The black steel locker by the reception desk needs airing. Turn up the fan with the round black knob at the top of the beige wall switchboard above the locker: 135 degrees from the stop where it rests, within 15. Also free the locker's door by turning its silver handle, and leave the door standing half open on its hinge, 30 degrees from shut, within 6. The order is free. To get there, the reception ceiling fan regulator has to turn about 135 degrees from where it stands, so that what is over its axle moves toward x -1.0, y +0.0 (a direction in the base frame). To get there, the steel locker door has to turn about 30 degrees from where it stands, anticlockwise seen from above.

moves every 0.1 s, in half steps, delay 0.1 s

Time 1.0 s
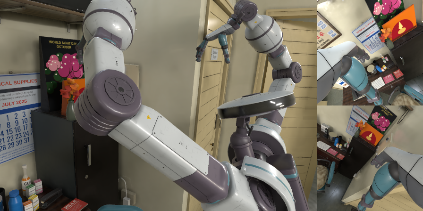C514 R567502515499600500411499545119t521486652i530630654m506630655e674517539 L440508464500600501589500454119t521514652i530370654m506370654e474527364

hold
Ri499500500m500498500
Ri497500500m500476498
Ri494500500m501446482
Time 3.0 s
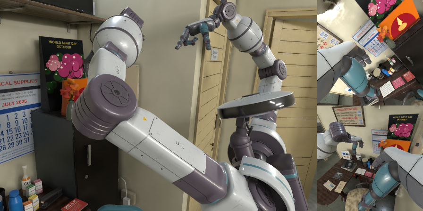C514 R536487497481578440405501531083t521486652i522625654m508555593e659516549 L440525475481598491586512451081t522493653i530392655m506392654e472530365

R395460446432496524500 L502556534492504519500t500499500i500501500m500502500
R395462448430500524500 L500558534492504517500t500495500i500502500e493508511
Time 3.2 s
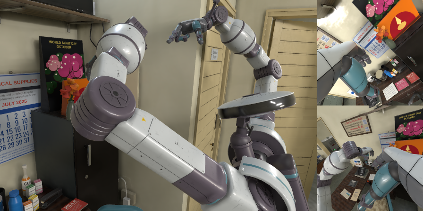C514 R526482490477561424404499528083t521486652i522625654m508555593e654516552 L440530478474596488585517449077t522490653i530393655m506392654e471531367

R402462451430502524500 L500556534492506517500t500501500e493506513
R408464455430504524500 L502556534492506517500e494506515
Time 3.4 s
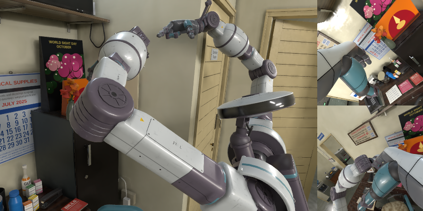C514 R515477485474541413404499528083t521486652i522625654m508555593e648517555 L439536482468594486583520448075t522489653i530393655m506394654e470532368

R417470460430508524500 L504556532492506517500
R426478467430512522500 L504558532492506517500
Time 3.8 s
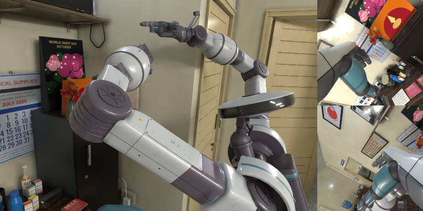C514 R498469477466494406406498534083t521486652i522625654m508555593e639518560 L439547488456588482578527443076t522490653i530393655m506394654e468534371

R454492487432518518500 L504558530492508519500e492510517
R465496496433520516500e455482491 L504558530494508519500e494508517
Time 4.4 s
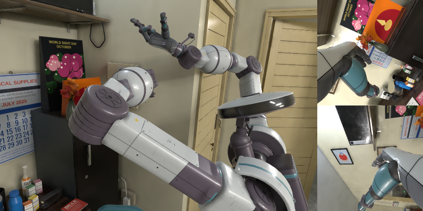C514 R488465479456433441413514548083t521486652i522625654m508555593e627514557 L439565498439577481566536434076t522490653i530393655m506394654e466538377

R526520531435520492500e509464459 L501558528492512517500
R537528538434520486500e526470461 L503560526494512517500
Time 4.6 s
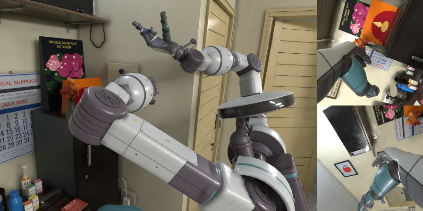C514 R489466482452422461417526549083t521486652i522625654m508555593e626510553 L439570500434572481561538430076t522490653i530393655m506394654e465539379

R549534542435518480500e545480469 L503560528494514515500
R558542546436514471500e560492477 L501562528492514515500
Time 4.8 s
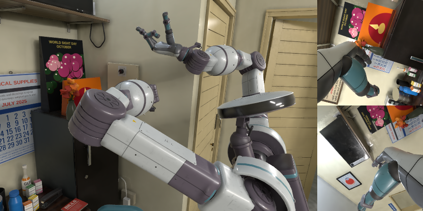C514 R493469487446418482422541547083t521486652i522625654m508555593e628507550 L439576503429568482556540427076t522490653i530393655m506394654e464541381

R566550549438508467500e574510495 L499560526492514517500
R577560551439504465500e580530513 L501562526492516517500
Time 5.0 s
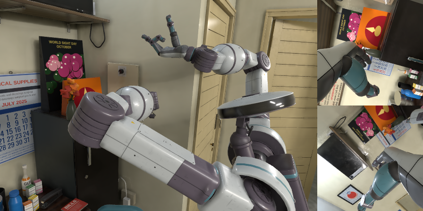C514 R498474493437422501428558539083t521486652i522625654m508555593e634507548 L438582506424563484550540423076t522490653i530393655m506394654e463543383

R583572555443498462500e581554535 L501560524492516515500
R585578554445492462500e577576553 L499560526492516515500
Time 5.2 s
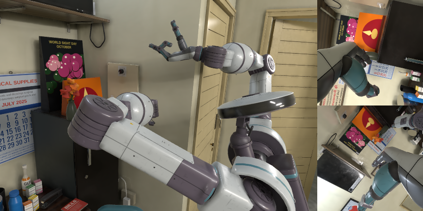C514 R506481498429432516436573526083t521486652i522625654m508555593e642510549 L438588509420558486543541420076t522490653i530393655m506394654e461545385

R585584552449486464500e570594566 L497562525492518515500
R583588551454482465500e561612573 L497564525492520515500
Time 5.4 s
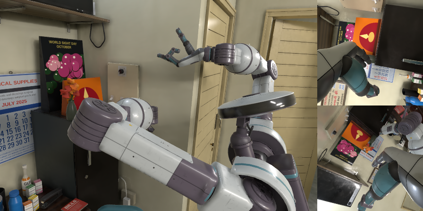C514 R514490504420445525446583509083t521486652i522625654m508555593e650517554 L438593511416553489537541416076t522490653i530393655m506394654e460547386

R578590549458478467500e551626576 L497562523492520515500
R576594547460476468500e543640575 L497562523491520513500
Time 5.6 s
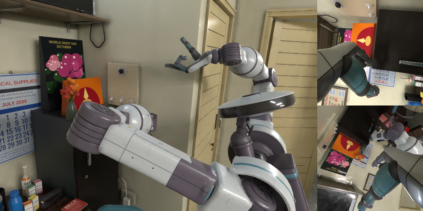C514 R522500509413459527455589492083t521486652i522625654m508555593e657528562 L437600514413548494529540413076t522490653i530393655m506394654e459550387

R574596548460474472500 L494560521489520513500
R572600546461474474500 L494564521489520513500
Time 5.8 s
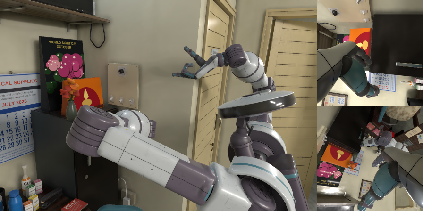C514 R530510513407472524466591476083t521486652i522625654m508555593e661542569 L437606516410544498521538410076t522490653i530393655m506394654e458553388

R570602544463472476500 L494562521490522515500e488530503
R565606543463470478500 L492564519489524513500e490526497
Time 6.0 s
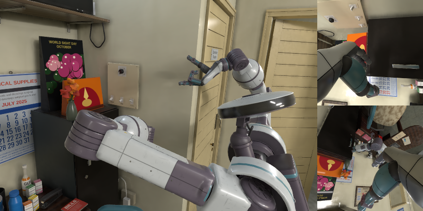C514 R537521517403482518476589461083t521486652i522625654m508555593e665558576 L437612519408539503512535407076t522490653i530393655m506394654e457556389

R561608541463468480500 L490558517488526514500e491524493
R559612537463468480500 L488560518488526514500e491524495
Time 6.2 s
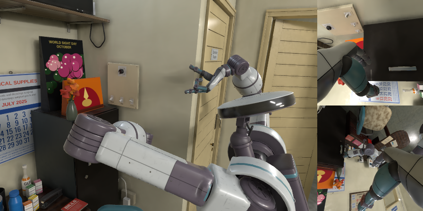C514 R544532521401490509487584448083t521486652i522625654m508555593e667576580 L436618521407535509503532405076t522490653i530393655m506394654e456559390

R556616534464468482500 L488556518488524514500
R552620532464468484500 L488554516487524512500
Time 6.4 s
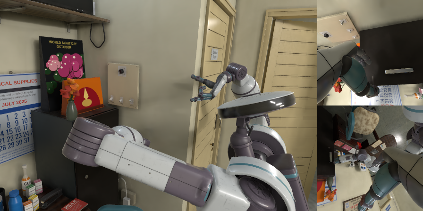C514 R550543524400497499498578437083t521486652i522625654m508555593e668595582 L434623523406530516493528404076t522490653i530393655m506394654e455562389

R548624531462468488500 L488554514485526510500
R541626525462470488500e505684453 L486548514485526512500e495516489
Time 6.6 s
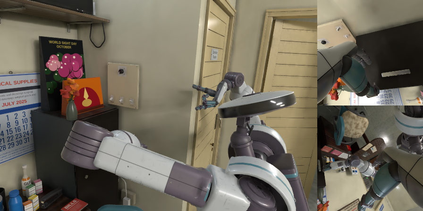C514 R555556527401500488509569428083t521486652i522625654m508555593e669614581 L433629525406527522484522404076t522490653i530393655m506394654e454564389

R535630520463472490500e508676435 L483546512485526512500e497512492
R530632517463474492500e508666418 L481542512485524510500
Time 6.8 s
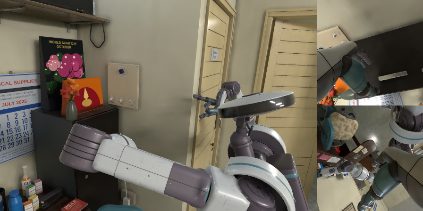C514 R559569529403501477519558421083t521486652i522625654m508555593e669634576 L432634527408524529474516405076t522490653i530393655m506394654e453566388

R523630511463476494500e507658407 L481536510485524510500
R517630504465480496500e510642396 L481536510485522510500e494520487
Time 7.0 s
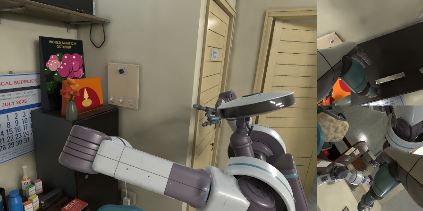C514 R562581530405498469527547416083t521486652i522625654m508555593e670651568 L430637529409523535466510406076t522490653i530393655m506394654e453567387

R508608499471486497500e511608408 L483530508487520508500e492530481
R504576496480492498500e510570432 L487518506491514505500e492530481
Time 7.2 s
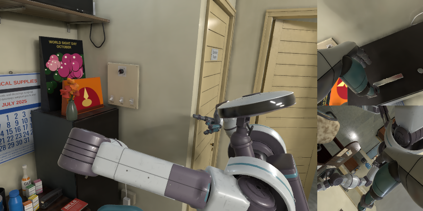C514 R564594530407494463533537413083t521486652i522625654m508555593e670667558 L428641530411521541459504409076t522490653i530393655m506394654e453569387

R500540496490496497500e506532465 L492506503e494518487
hold
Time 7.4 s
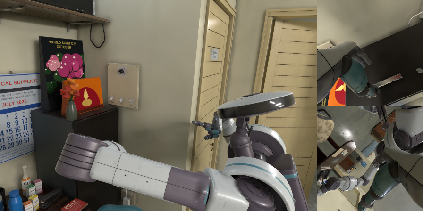C514 R564601529408492461535531412083t521486652i522625654m508555593e671675550 L427643531413521544455500411076t522490653i530393655m506394654e452572385

hold
R500502502 L500502500500500500500
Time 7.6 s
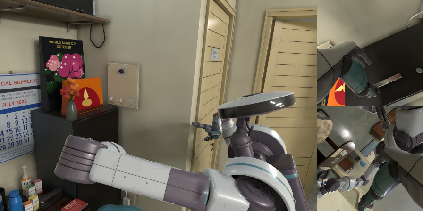C514 R564601529408492461536530412083t521486652i522625654m508555593e671677548 L427643531413521544455500411076t522490653i530393655m506394654e451573384

hold
hold
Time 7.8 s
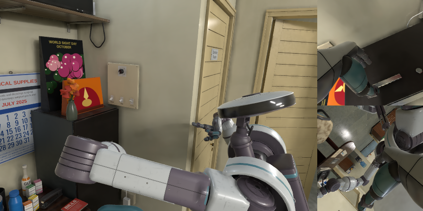C514 R564602530408493461536530412083t521486652i522625654m508555593e671677548 L427643531413521544455500411076t522490653i530393655m506394654e451573384

L498500500i500499500
L489512507t500496500i500503500m500504500
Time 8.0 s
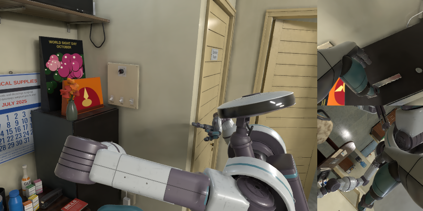C514 R564602529408493461536530412083t521486652i522625654m508555593e671677548 L427643531413521544455500411076t522490653i530393655m506394654e451573384

L476526515t500493500i500506500m500507500
L456544523t500490500i500510500m500510500
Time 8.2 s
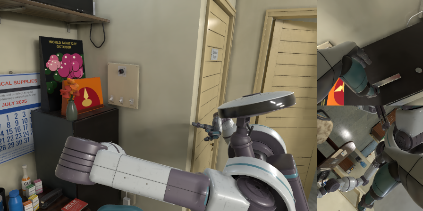C514 R564602529408493461536530412083t521486652i522625654m508555593e671676548 L426644531413521544455500411073t522488653i530394655m506396654e451574384

L439552529500502502500t499489500i500511500m500511500e491556525
L432554534t499490500i500511500m500512500e493556529
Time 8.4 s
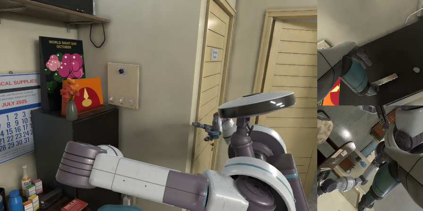C514 R564602529408493461536530412083t521486652i522625654m508555593e672676548 L421649534413521544455500411061t522482653i530401655m506402655e450578386

L432546536t500491500i500511500m500512500
L439530531500500500500t500491500i500511500m500511500
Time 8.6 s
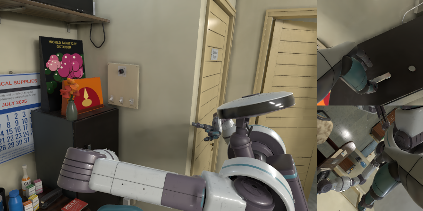C514 R564602529408493461536530412083t521486652i522625654m508555593e672677548 L414654538413520545454500411047t521476653i530408655m506409655e450584389

L450528524t500491500i500511500m500511500
L466512518t500490500i500511500m500511500
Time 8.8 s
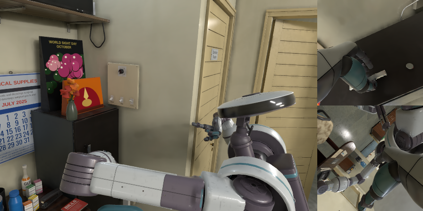C514 R564602530408493461536530412083t521486652i522625654m508555593e672676548 L408658541413521545454500411035t521471653i530414655m506416655e449589392

L477506511t500490500i500512500m500511500
L489502505t500496500i500507500m500505500e501502506
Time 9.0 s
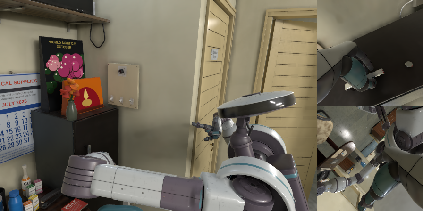C514 R564602530408493461536530412083t521486652i522625654m508555593e672676548 L404658542413521545454500411023t521466654i530421655m506423655e449592394

Lt500500499
Lt501489496i500507497m500503498
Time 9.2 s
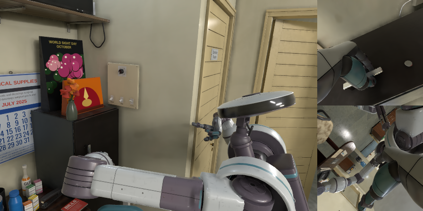C514 R564602529408493461536530412083t521486652i522625654m508555593e672676548 L403659543413521545454500411018t521464654i530426655m506426655e449593394

L500500502502500500500t502475492i500514494m500507496
L503500506507500495500t503467488i500520491m501510495
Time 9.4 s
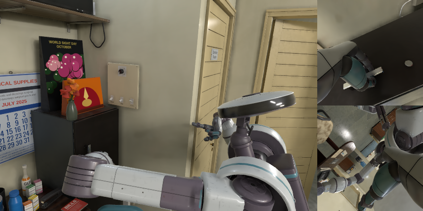C514 R564602530408493461536530412083t521486652i522625654m508555593e671676548 L403659543413521545454500411016t522463653i530427655m506427654e449592394

L507500511517500492500
L513498521530500484500t503468489i499521492m501510496
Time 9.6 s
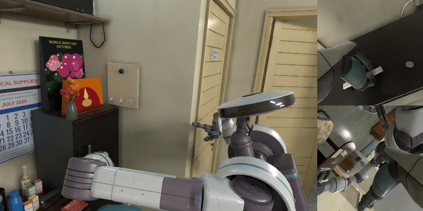C514 R564602529408493461536530412083t521486652i522625654m508555593e671676548 L404658544413521545454504411014t522462653i531427654m506428654e449594394

L515496528542500479500t503469488e504620479
L516492532550502476500i498520492e511630487
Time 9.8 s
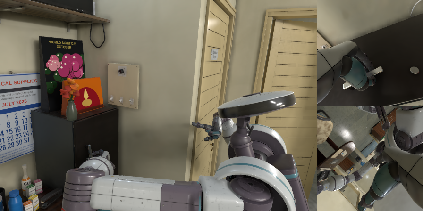C514 R564602529408493461536530412083t521486652i522625654m508555593e672676548 L405658546415521547455517412014t522462653i531427654m506428654e449602392

L518490532552502476500t503468488e518628496
L516488530552500478500e523618503
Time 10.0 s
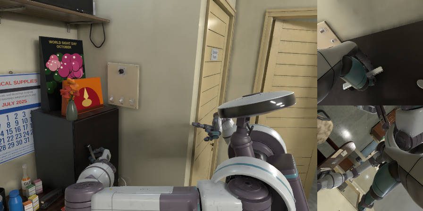C514 R564602529408493461536530412083t521486652i522625654m508555593e672676548 L407657549417520551458536417013t522462653i530427654m506428654e450614391

L518484530552500478500e524602517
L516482530552502478500e525588525
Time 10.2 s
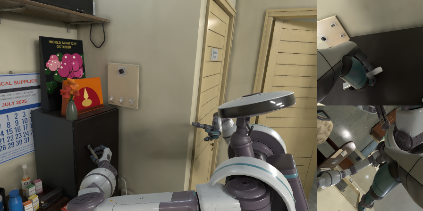C514 R564602529408493461536530412083t521486652i522625654m508555593e672676548 L408655552418518554462553424013t521462653i529428654m506428654e452626391

L515478528550502478500e526572531
L513482523540500481500
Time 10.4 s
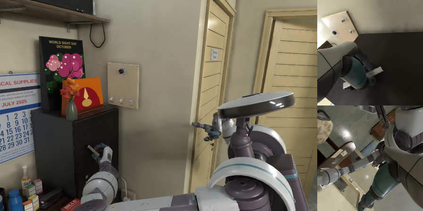C514 R564602529408493461536530412083t521486652i522625654m508555593e671676548 L409653554420516557467568435013t521462653i529428654m506428654e454634393

L512486519529500489500t504469489
L516494512515498494500
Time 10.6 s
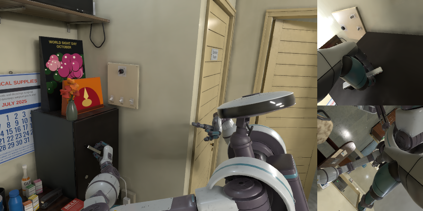C514 R564602529408493461536530412083t521486652i522625654m508555593e671676548 L410651555420514559472578444013t521462653i529428654m506428654e456640395

L521498506506494499500
L536500502500488502500
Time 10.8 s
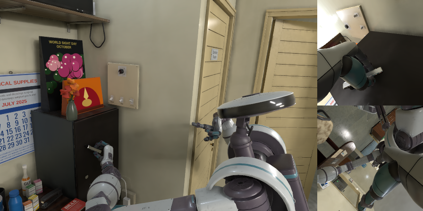C514 R564602529408493461536530412083t521486652i522625654m508555593e671676548 L411650556420513559474581447014t520462653i529428654m506428654e457642397

L550502498494482503500e507516505
L560508493481478508500t505470489i500518493e502504502
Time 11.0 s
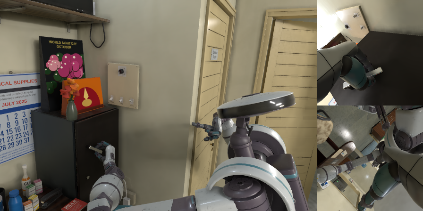C514 R564602529408493461536530412083t521486652i522625654m508555593e672677548 L413651555417512554476580446014t520462653i529428654m506428654e458644397

L559516487467478512500e496488498
L552522482455480515500e490472497
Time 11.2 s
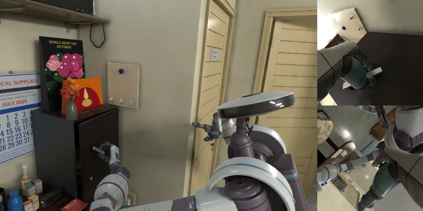C514 R564602529408493461536530412083t521486652i522625654m508555593e671677548 L419652553412514546479575438014t521462653i529428654m506428654e458645396

L546522480451482514500e484458500
L542520479449482512500e483448506
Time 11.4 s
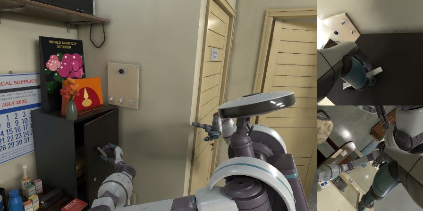C514 R564602529408493461536530412083t521486652i522625654m508555593e671676548 L423654550409515538480564426014t521462653i529428654m506428654e457643396

L540518477447484510500e481442512
L542514477447484508500e484438518
